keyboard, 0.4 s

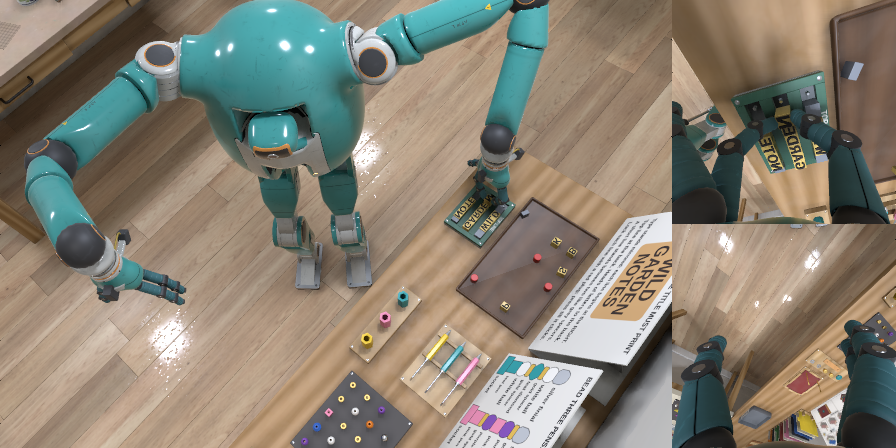R -500 1022 383, 0 100 0, 100 0 0, 126, tips 0 -75 146, 12 74 147, -12 74 147. L 230 1318 720, 4 100 -5, 49 -7 -87, 57, tips 0 15 146, 12 -104 128, -12 -13 147. Base. Camera 1361, -11 89 45, 99 12 0

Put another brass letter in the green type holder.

L> a1 f5 s2 i1 j1 x15
